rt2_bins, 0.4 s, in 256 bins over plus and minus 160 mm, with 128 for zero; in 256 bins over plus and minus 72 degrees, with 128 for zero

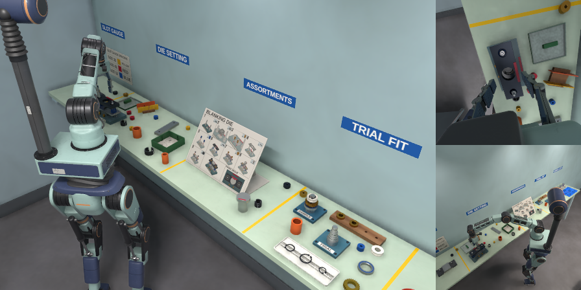R 675 187 161, 1 0 -100, 82 -58 0, 70. Base. Camera -1285 -702 1089, 84 10 -53, 11 -99 0

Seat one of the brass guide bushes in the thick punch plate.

0 128 128 135 128 128 128 125 128 128 128
